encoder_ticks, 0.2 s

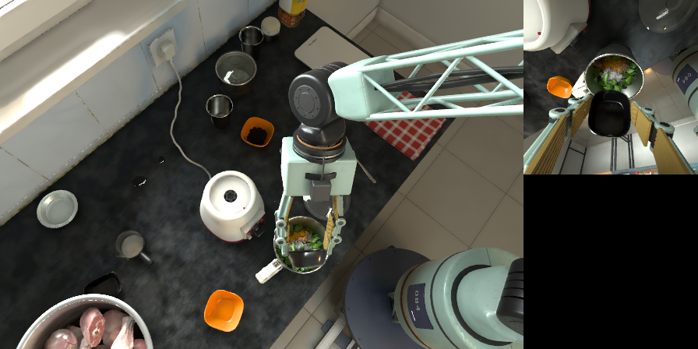R joints 32 16 119 29 66 -139, 524 -130 208, -1 53 -85, -100 -1 1, 79. Torso joints 20. Base. Camera 653 7 966, -5 -36 -93, -100 3 4
2410,2233,3407,2378,2799,465,79,20,0,0,2048

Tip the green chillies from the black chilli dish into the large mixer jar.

2329,2173,3432,2280,2703,596,74,20,0,0,2048
